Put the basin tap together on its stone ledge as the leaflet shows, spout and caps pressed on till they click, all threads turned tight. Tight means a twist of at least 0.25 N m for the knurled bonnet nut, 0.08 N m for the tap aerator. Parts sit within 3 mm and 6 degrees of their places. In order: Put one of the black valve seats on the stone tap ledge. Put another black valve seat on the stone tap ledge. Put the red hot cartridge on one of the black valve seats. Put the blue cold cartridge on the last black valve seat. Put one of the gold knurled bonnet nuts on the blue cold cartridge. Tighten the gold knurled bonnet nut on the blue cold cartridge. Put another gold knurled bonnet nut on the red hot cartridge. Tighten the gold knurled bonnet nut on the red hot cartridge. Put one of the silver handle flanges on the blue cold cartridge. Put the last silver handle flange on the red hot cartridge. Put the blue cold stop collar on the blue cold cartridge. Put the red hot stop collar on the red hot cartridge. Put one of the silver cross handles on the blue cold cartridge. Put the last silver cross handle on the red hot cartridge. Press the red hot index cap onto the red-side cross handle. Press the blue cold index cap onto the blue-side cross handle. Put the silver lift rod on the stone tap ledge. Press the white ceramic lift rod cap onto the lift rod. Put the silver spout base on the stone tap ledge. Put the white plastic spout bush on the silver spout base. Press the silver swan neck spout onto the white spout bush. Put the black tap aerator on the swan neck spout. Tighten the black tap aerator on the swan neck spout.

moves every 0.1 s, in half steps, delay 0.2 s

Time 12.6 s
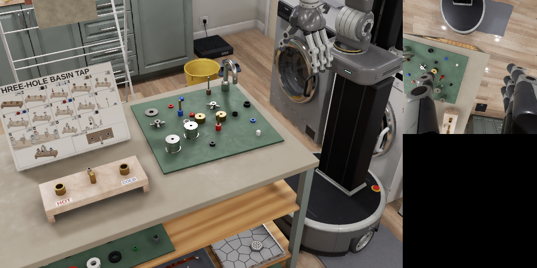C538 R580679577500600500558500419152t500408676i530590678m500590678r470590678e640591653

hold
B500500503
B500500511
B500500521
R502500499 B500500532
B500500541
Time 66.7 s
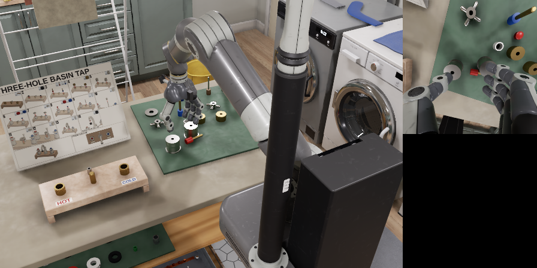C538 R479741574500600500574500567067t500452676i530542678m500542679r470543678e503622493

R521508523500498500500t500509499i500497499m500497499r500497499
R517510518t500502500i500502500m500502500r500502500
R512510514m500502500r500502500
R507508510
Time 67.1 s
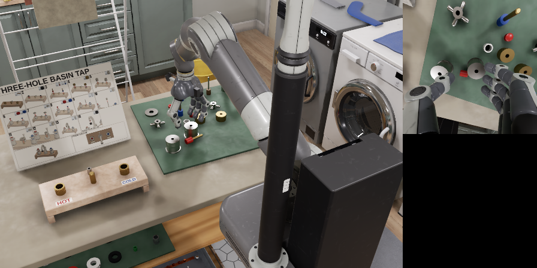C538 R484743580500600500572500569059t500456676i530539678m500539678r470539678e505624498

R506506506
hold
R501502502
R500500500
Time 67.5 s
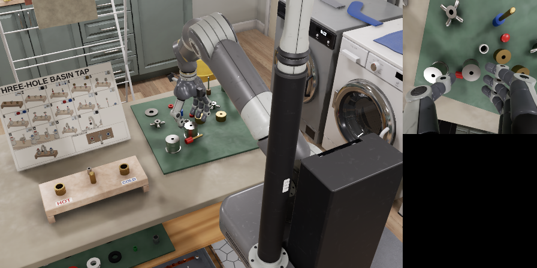C538 R485744582500600500572500569061t500457676i530541678m500541678r470541678e505625499

hold
hold
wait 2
R500510500
R500522500
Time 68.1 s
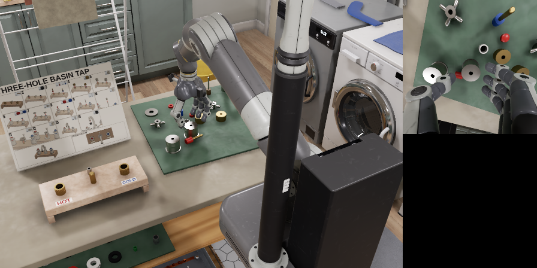C538 R485744582500600500572500569061t500457676i530541678m500541678r470541678e505625499

R502532499
R502536499
R500532500
R499524498
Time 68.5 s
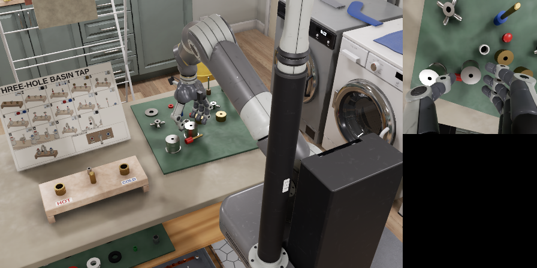C538 R485750582500600500572500569061t500456676i530541678m500541678r470541678e504628501

R500512500
hold
hold
Rt500504500i500496500m500496500r500496500
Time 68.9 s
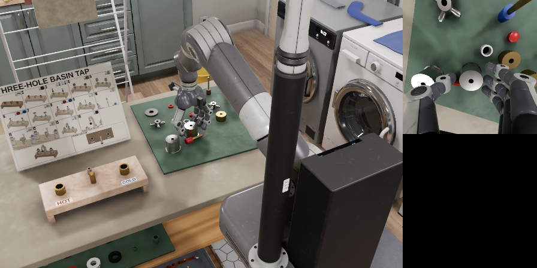C538 R485754582500600500572500569061t500456676i530541678m500541678r470541678e503629502

Rt500512500i500489500m500488500r500488500
Ri500489500r500488500
Rt500502500i500500501m500499500r500499500
Rt500506498i500501500m500498499r500501499
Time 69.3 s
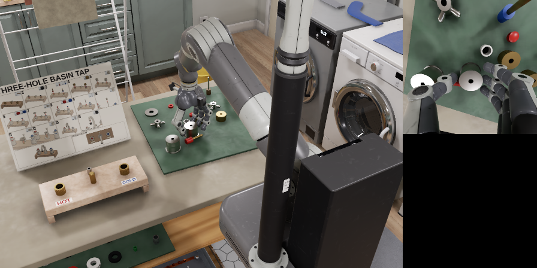C538 R486754582500600500572500569047t500464676i530533678m500534679r470532678e503629502

Rt500515495i500496498m500492497r500497498
Rt500520493i500491497m500488496r500492497
Rt500518494m500488497r500493498
Rt500519495i500491499m500480496r500491499
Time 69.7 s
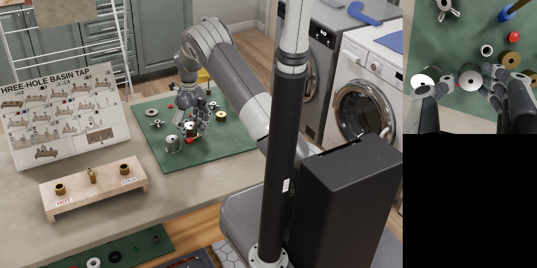C538 R485754582500600500572500569045t500469674i530529676m500537678r470529676e503629502

Rt500516496m500477496
Rt500516496i500494500m500474495r500494500
R500498500t500517495i500494499m500473494r500496500
R500486500t500516495i500496499m500477495r500498500
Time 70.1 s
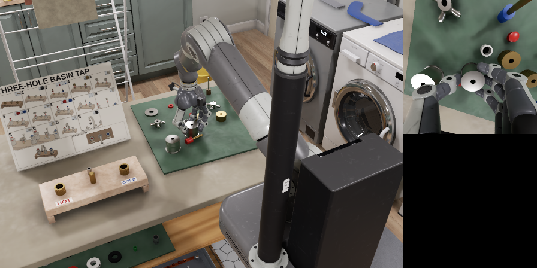C538 R485754582500600500572500569044t500471674i530523676m500538679r470521675e503629502

R494472501t500514496i500498499m500481496r500501500
R470472503t500512497i500499500m500483497r500502501
R444480505t500510498i500501500r500502501
R429490506t500509498
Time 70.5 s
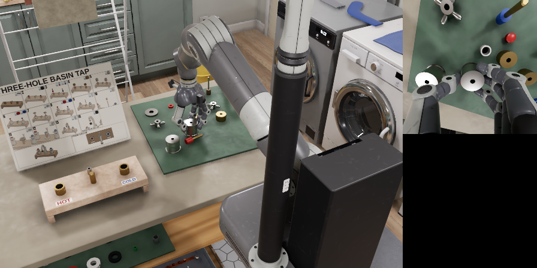C538 R483750582500600500572500569045t500470675i530523676m500538679r470521676e503628501

R427498507t500508498m500484497r500502500
R444508505t500507498i500501500m500485497
R464518505t500506498r500502500
R483522502t500506499m500484497
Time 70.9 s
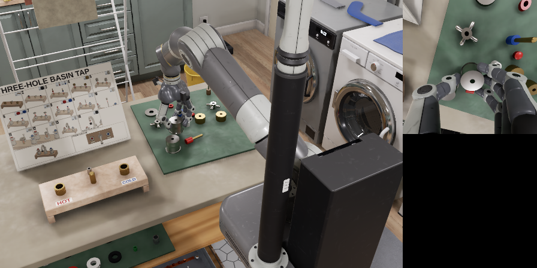C538 R468749583500600500572500569045t500470675i530524676m500538679r470523676e497634501

R496522500m500483496
R500512500t500509498m500482496
Rm500484496
Ri500499500r500499500
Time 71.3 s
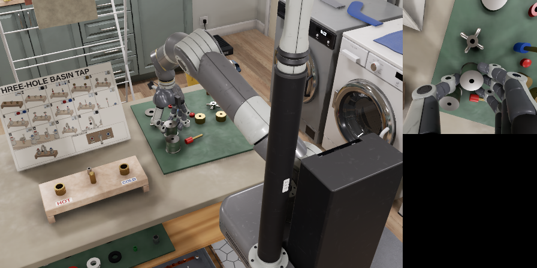C538 R466754583500600500572500569045t500468676i530524676m500536679r470524677e496637502

R502500499
hold
hold
Rt500507498i500501500m500489498
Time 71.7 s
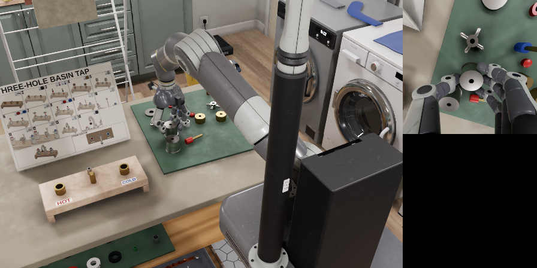C538 R466754583500600500572500569046t500467676i530524676m500537679r470523676e496637502

Rt500502499i500501500m500496499
Rt500499500m500501500r500501500
Rt500498500i500502500m500502500r500503500
Rt500497500i500504500m500503500r500504500
Rt500496500i500505500m500504500r500505500
R501500502t500491500i500513501m500507500r500513501
Rt500493500i500512501m500503499r500513501
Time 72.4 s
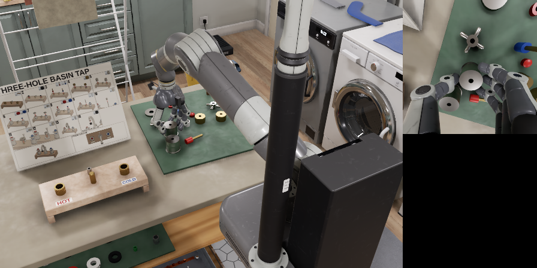C538 R466754583500600500572500569052t500464676i530528676m500540679r470527676e496637502

Rm500499499r500510501
Ri500505501
hold
hold
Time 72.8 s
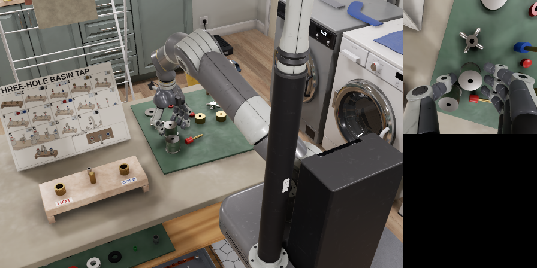C538 R466754583500600500572500569060t500458676i530540678m500541678r470539678e496637502

R500492500r500501500
R500480500
R500466500
R500456500
R500462500
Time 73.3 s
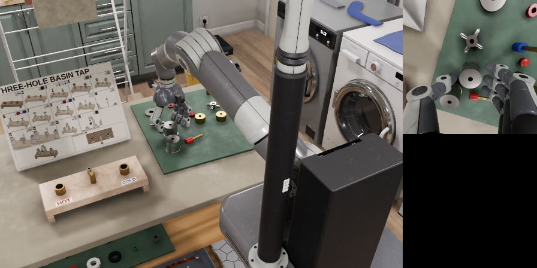C538 R466750583500600500572500569060t500457676i530540678m500541678r470540678e496635501

R499476498
R500488500
R500496500
hold
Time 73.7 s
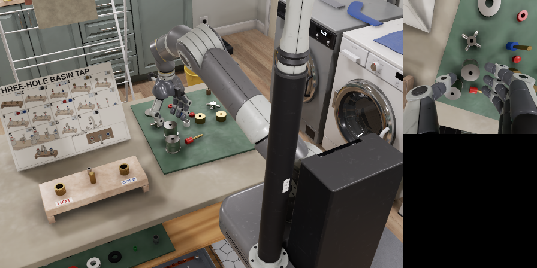C538 R466744583500600500572500569060t500457676i530540678m500541678r470540678e498632500

hold
Rt500497501i500505501m500502501r500505501
Rt500485504i500520502m500514503r500522503
Rt500467504i500548498m500532503r500548499
Rt500457500i500566486m500542500r500566487
Ri500553484m500535497r500559478
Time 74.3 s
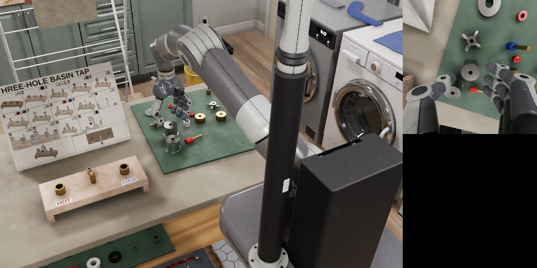C538 R466744583500600500572500569076t500450678i530553680m500549680r470554680e497632500

Ri500534483r500531485
Rt500487496i500519487r500516489
Rt500493497i500512491m500502499r500508493
Rt500496498
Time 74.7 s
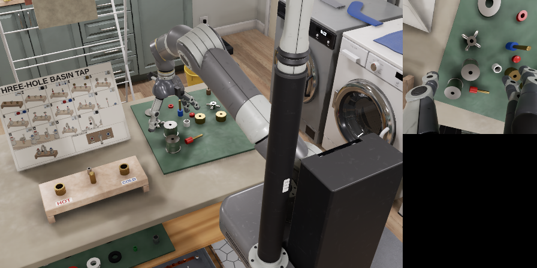C538 R466744583500600500572500569152t500413678i530616664m500589679r470618663e497632500

hold
R502500499500502500500
R502500499498504501500
R503500501499504503500
